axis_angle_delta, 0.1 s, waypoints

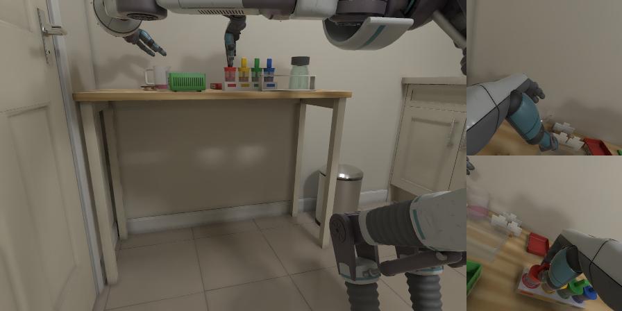R 744 385 966, 7 1 -100, 99 -8 7, 0, tips 20 44 153, 24 72 155, 9 56 79. L 849 707 1012, 44 -71 -54, -89 -43 -15, 97, tips 21 0 154, 30 -117 155, 5 -117 155. Camera -477 578 887, 95 -16 -28, -17 -99 0

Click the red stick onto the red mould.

right position: -0.1 -0.1 3.4; rotation: 0.14 0.37 0.92 0.4; gripper: 1.6; thumb: 0.1 -1.2 0.0; index: -0.1 1.2 -0.1; middle: 0.0 0.0 0.6
left position: 0.1 0.0 0.0; rotation: 0.41 -0.71 -0.57 0.4; gripper: 9.7; thumb: 0.0 0.0 0.0; index: 0.0 -0.1 0.0; middle: 0.0 0.0 0.0
